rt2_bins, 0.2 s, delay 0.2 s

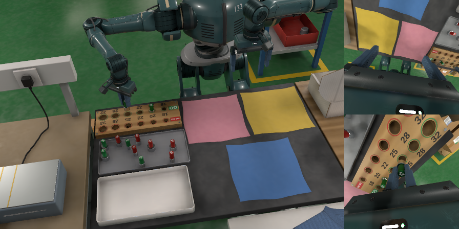R 269 -444 92, -1 0 -100, -63 -77 0, 16. L 416 22 315, 0 0 -100, 0 -100 0, 110. Base. Camera 1358 -334 1097, -70 5 -72, 15 99 -7

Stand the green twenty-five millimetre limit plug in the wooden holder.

0 128 128 124 128 128 128 231 128 128 128 128 128 128 0 128 128 128
